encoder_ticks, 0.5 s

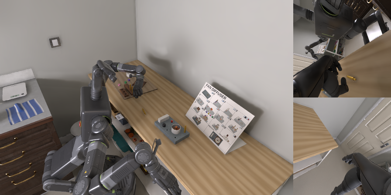R joints 119 111 -72 114 -109 97 -141, 300 -604 183, 0 0 -100, 70 -72 0, 96, tips 15 -12 123, 21 106 124, 4 106 125, -13 107 122, -28 104 102. L joints 105 71 -89 111 142 -78 -105, 382 203 98, 17 -39 -90, 70 69 -17, 12, tips 18 -28 107, 18 -66 107, 6 -43 74, -10 -40 66, -22 -39 60. Torso joints 163. Base. Camera 90 -1040 1033, 22 78 -59, 96 -28 -1
3402,3316,1227,3341,809,3152,447,96,15,-12,123,21,106,124,4,106,125,-13,107,122,-28,104,102,3239,2852,1041,3315,3666,1163,858,12,18,-28,107,18,-66,107,6,-43,74,-10,-40,66,-22,-39,60,163,0,0,2048

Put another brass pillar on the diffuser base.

3402,3316,1227,3341,809,3151,447,96,15,-12,123,21,106,124,4,106,125,-13,107,122,-28,104,102,3196,2702,1046,3248,3644,1103,623,12,18,-27,106,18,-66,108,6,-44,75,-10,-40,66,-21,-39,60,163,0,0,2048
